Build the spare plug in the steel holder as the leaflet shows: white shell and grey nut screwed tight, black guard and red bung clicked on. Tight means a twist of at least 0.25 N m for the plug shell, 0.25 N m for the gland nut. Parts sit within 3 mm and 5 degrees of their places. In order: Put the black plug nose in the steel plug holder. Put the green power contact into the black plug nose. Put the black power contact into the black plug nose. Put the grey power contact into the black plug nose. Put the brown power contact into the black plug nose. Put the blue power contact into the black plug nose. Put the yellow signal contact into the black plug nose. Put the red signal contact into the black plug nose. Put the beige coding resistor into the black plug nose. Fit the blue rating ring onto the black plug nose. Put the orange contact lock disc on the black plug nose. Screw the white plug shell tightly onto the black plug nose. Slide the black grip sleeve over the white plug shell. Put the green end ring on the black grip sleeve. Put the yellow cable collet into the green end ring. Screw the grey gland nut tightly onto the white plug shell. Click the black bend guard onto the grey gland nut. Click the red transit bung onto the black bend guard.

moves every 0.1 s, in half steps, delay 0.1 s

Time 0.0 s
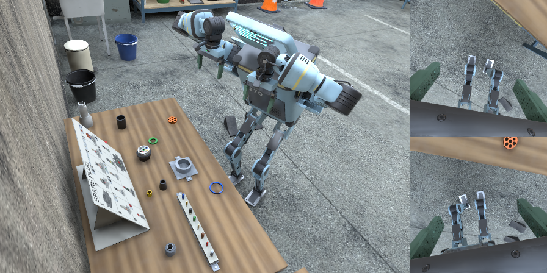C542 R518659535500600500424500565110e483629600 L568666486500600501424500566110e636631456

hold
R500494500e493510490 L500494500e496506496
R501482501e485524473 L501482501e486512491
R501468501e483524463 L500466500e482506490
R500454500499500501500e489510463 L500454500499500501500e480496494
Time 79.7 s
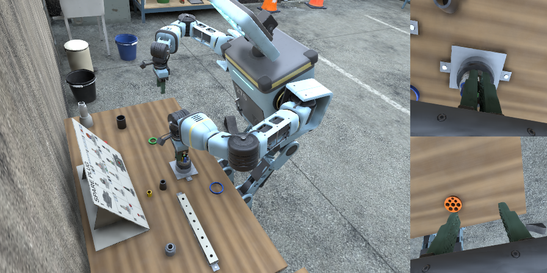C542 R459699555500600500458500591059e486640627 L489721453500600500462500593005e542649399

L500504500
hold
hold
L500502500
L500504500500500500510
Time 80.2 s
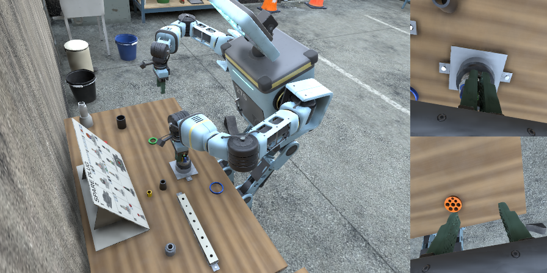C542 R459699555500600500458500591059e486640627 L489722453500600500462500593005e542650399

L500502500500500500504
hold
L500500500
hold
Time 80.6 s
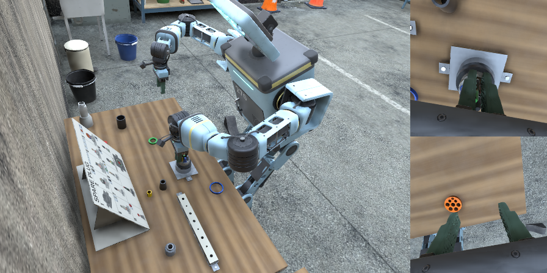C542 R459699555500600500458500591059e486640627 L489722453500600500462500593008e542650399

hold
hold
hold
hold
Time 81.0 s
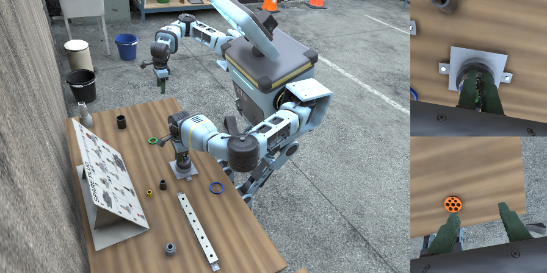C542 R459699555500600500458500591059e486640627 L489723453500600500462500593008e542650399

hold
hold
hold
hold
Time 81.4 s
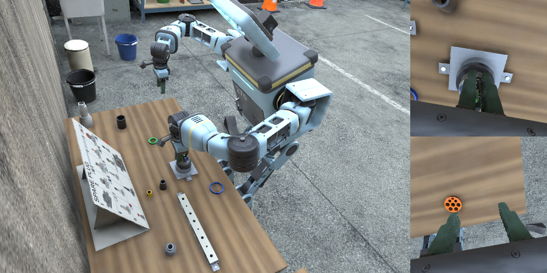C542 R459699555500600500458500591059e486640627 L489723453500600500462500593008e542650399

L500492500
L500480500
L500464500
L505456498500500500511e504472495
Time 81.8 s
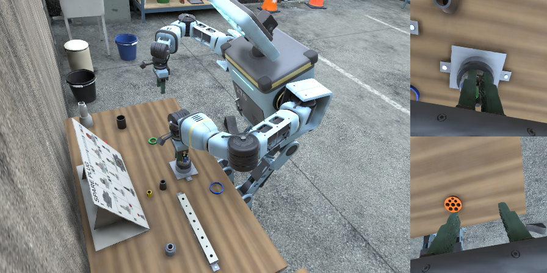C542 R459699555500600500458500591059e486640627 L489720453500600500462500593008e542649399

L527466487e521472480
L552484473500498500519
L571504462500496500500
L582522457501496498514
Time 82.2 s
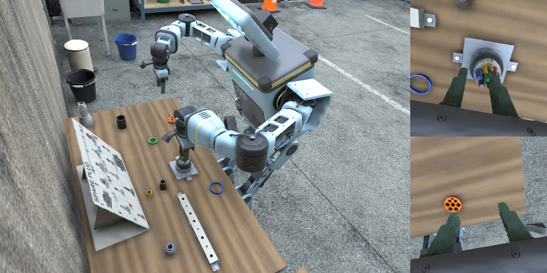C542 R458699555500600499458500591059e486640627 L497714449499600500461500592033e547644395

L584534456
L584540458500498500513
L581544459500496500500e573514463
L581546459500496500513
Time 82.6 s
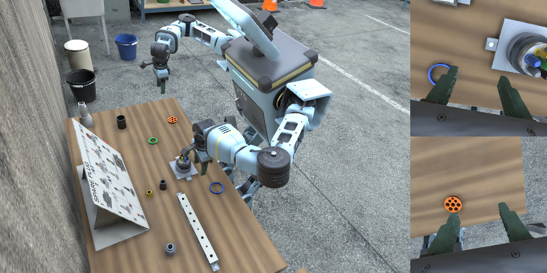C542 R459699555500600499458500591059e486640627 L515721439500600500459500591060e563648384

L576548462
L568552465498498499505
L546546476499498497500
L525534486501498498500
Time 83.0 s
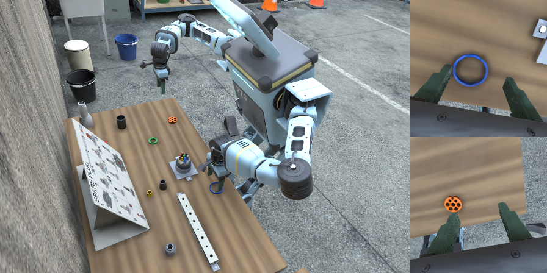C542 R459699555500600500458500591059e486640627 L531732431500600500457500590078e579652378

L511516494
hold
L500500500
hold
L497502501500500500497
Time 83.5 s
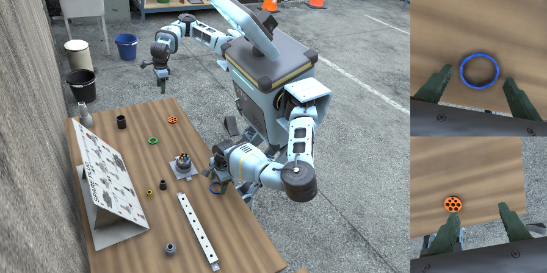C542 R459699555500600500458500591059e486640627 L533735430500600500457500590078e583654377

L496508500
L496514499500500500497
L498516499
L498516499500500500497
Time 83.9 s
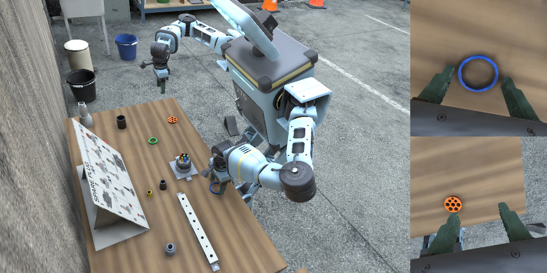C542 R459699555500600500458500591059e486640627 L533737430500600500457500590072e582655377

L500510500
hold
L500500500
L500500500500500500497
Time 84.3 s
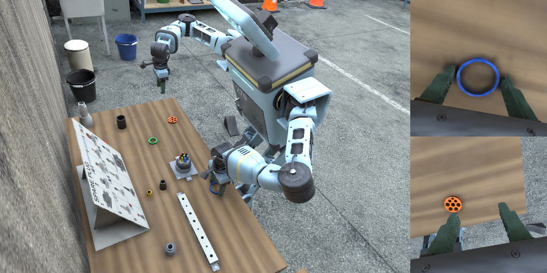C542 R459699555500600500458500591059e486640627 L533739430500600500457500590069e581656377

hold
L500500500500500500497
hold
L500500500500500500497
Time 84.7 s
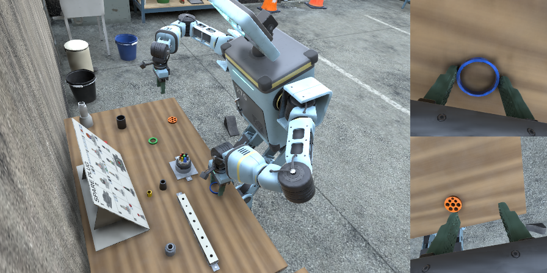C542 R459699555500600500458500591059e486640627 L533739430500600500457500590063e581656377

hold
L500500500500500500497
hold
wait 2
L500488500
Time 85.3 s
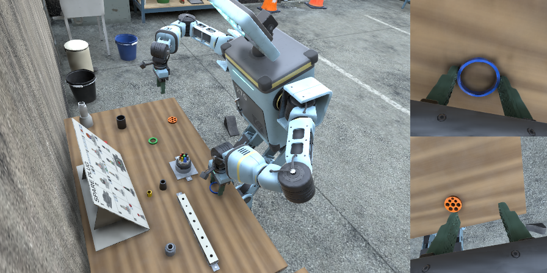C542 R459699555500600500458500591059e486640627 L533739430500600500457500590059e581656377

L497474501e501482498
L488452508e489472500
L473436519
L455434531
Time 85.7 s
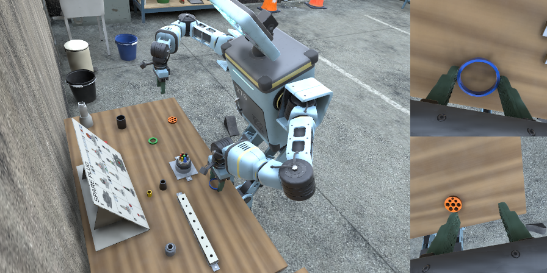C542 R459699555500600500458500591059e486640627 L531731431500600500457500590059e581653377

L440442541
L432454546
L429460547e420478537
L427466548
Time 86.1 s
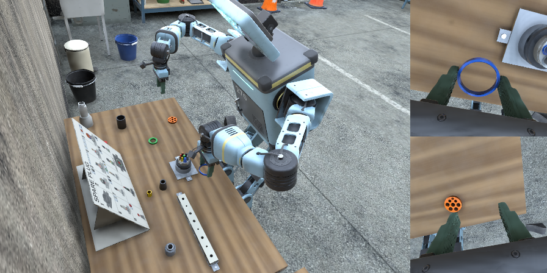C542 R459699555500600500458500591059e486640627 L517719440500600500457500590059e568648381

L426472550
L425480552
L429486547
L449496536
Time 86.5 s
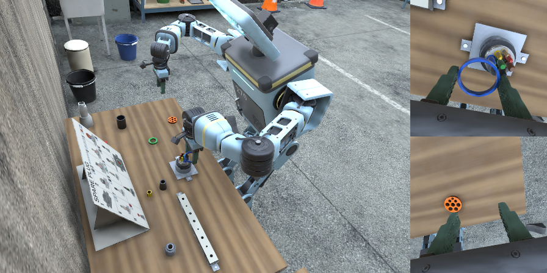C542 R459699555500600500458500591059e486640627 L501714451501600500457500590059e551645391

L469504522
L485506509
hold
hold
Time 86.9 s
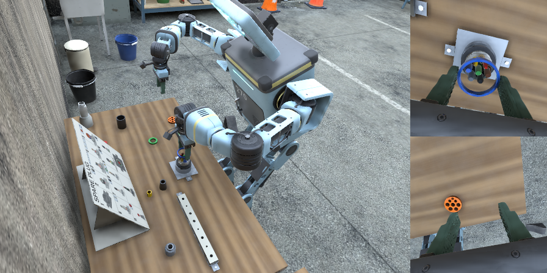C542 R459699555500600500458500591059e486640627 L495714456500600500457500590059e544646397

hold
L501514498e500500500
L501530498
L501536498
L500536500
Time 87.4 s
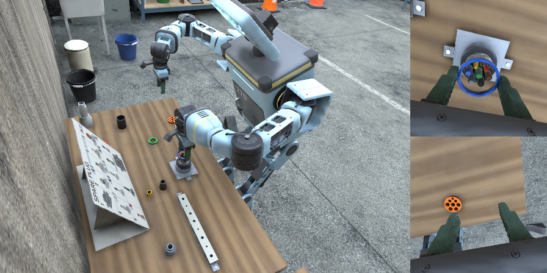C542 R459699555500600500458500591059e486640627 L495717455500600500457500590059e544647398

L500528500
L500524500
L500524500
L500522500
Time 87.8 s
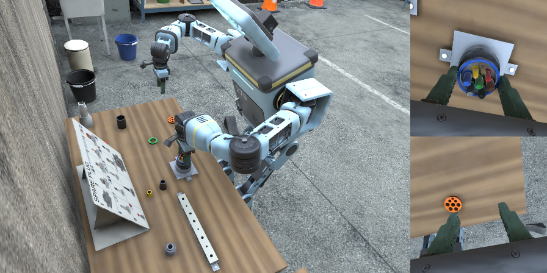C542 R459699555500600500458500591059e486640627 L495724455500600500457500590059e544651398

L500514500
hold
hold
L500500500500500500508
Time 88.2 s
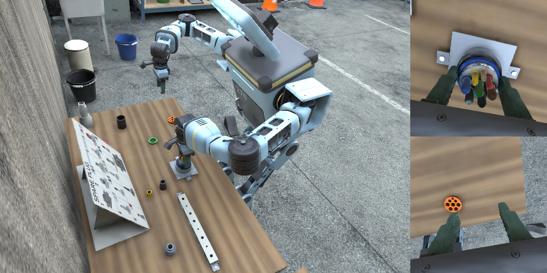C542 R459699555500600500458500591059e486640627 L495727455500600500457500590059e544652398

hold
hold
hold
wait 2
R507512492 L500488500
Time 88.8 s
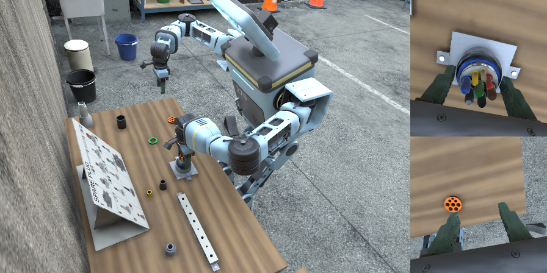C542 R459699555500600500458500591059e486640627 L495727455500600500457500590067e544652398

R517528483500500500503 L500474500
R532548470 L500454500e501470496
R544564460500500500506 L503438497e505460493
R548574455 L516438476
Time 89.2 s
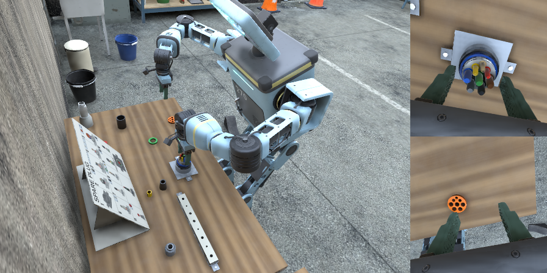C542 R464707550500600500458500591059e484641625 L495720455500600500457500590067e544649398

R546580456500498500509 L530448452
R545582458 L542460433
R538578464 L550470423
R527562476e481522467 L552474420e585484450
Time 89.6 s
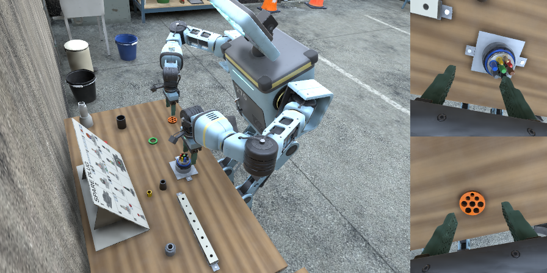C542 R474725541500600500457500590068e477647616 L503709444500600500457500590067e553643390

R513542488 L554478418e590484454
R504520495 L554480418
R502508501 L554482418
R500500500 L553482418
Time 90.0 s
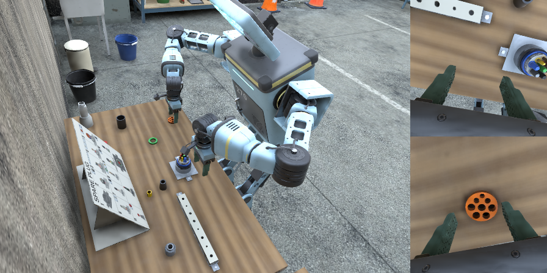C542 R476733538500600500457500590068e474651610 L514704426500600500457500590067e572640380

L555484417
L554486418500502500500
L550488423e583498492
L537490441
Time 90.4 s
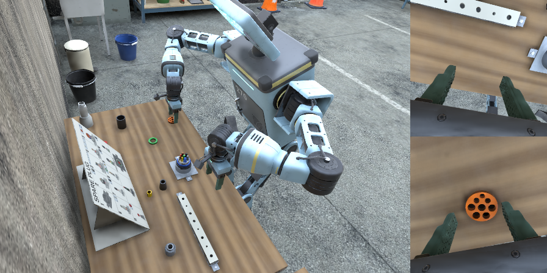C542 R476733538500600500457500590068e474651611 L526701408500600501458499591067e593641375

L523494464
L511496483
hold
hold
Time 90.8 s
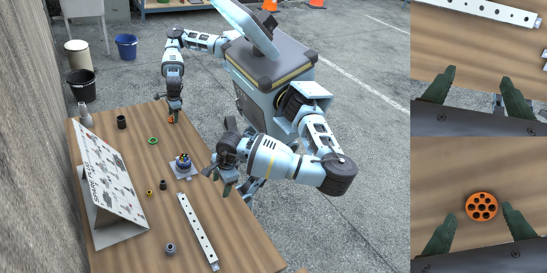C542 R476733538500600500457500590068e474651611 L531699401500600501458499591067e603641374

hold
R497510503500500500497
R493520506
R495524507500500500497
R497520503
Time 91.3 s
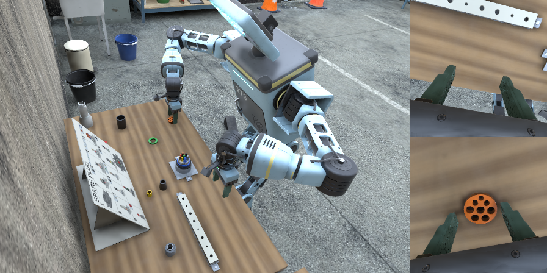C542 R475735539500600500457500590065e474652611 L531699401500600500458500591067e603641374

R500512500500500500497
R500504500
hold
R500500500500500500497
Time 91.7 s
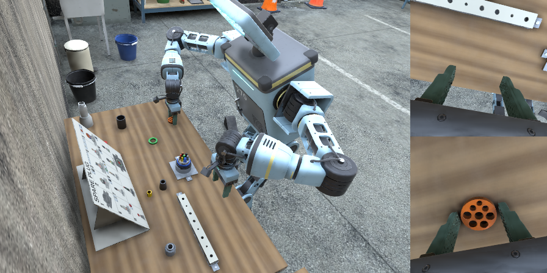C542 R475738539500600500457500590058e474653610 L531699401500600500458500591067e603641374

R500500500500500500497
R500500500500500500497
hold
R500500500500500500497
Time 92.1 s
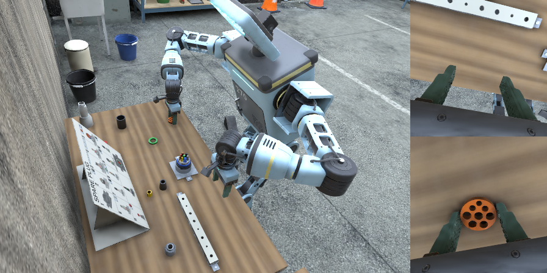C542 R475738539500600500457500590052e474653610 L531699401500600500458500591067e603641374

hold
R500500500500500500497
hold
R500500500500500500497
R500500500500500500497
R500500500500500500497
R500500500500500500497
R500500500500500500497
R500498500500500500497
R498488499500500500497
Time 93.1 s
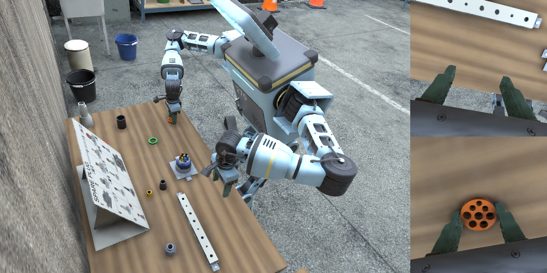C542 R475738539500600500457500590049e474653611 L531699401500600500458500591067e603641374

R500476494500500500497
R507462473500498500497
R513454447500494500497
R518454423500494500497e469480427
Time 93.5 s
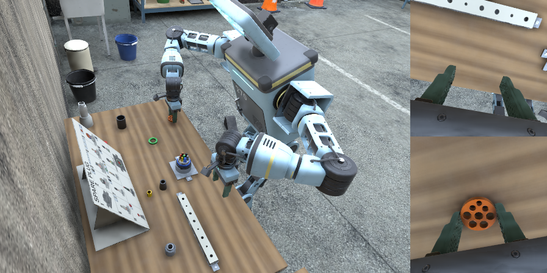C542 R476731535500600500456500590049e474651609 L531699401500600500458500591067e603641374

R521462409500494500497e467480411
R521468405500494500497
R523472406500494500497
R524472404500494500497
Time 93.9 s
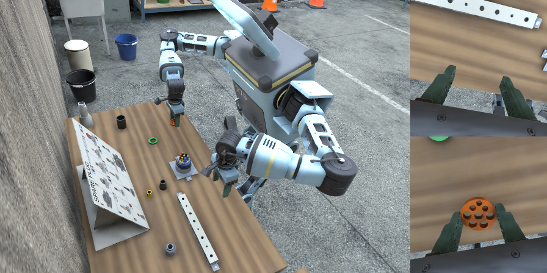C542 R480723516500600500452500588049e467647591 L531699401500600500458500591067e603641374

R524474404500494500497 L500500500
R524478404498494499497e497490406
R524478404498494499500e503488406
R524478404500492500500
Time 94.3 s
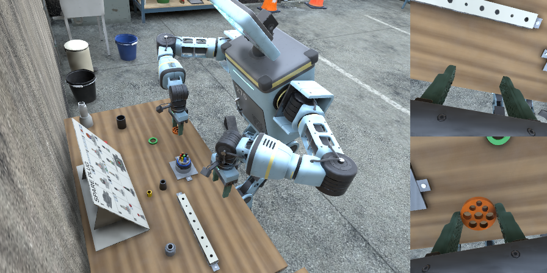C542 R486718495500600500448500585049e465646570 L531699401500600500458500591067e603641374

R524480404500492500500
R524484404497494501500
R524484402497494501500
R524486404500494500500 L500500500
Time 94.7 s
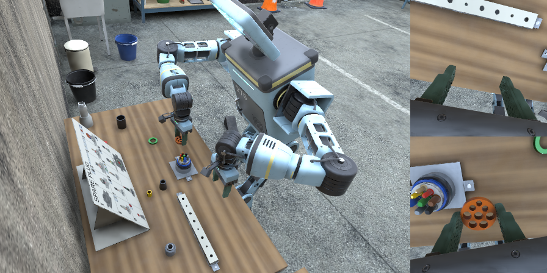C542 R491714473500600500443500582049e468645549 L531699401500600500458500591067e603641374

R521490409500494500500
R517498431
R511504457497498501500
R503504482
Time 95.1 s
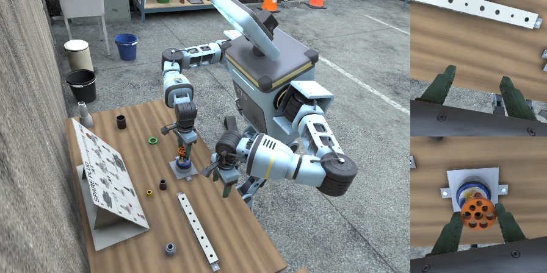C542 R495712456500600500440500580049e475646531 L531699401500600500458500591067e603641374

R500502496500498500500
hold
hold
R500508500
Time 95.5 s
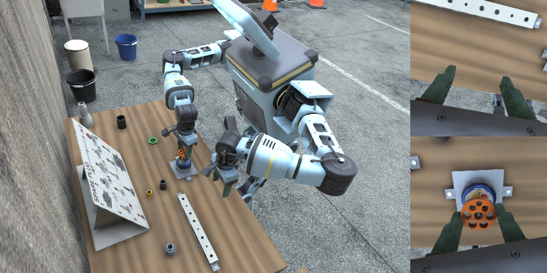C542 R495712455500600500440500580049e477647529 L530699401500600500458500591067e603641374

R499516502500498500500
R499518502
R500516500
R500518500
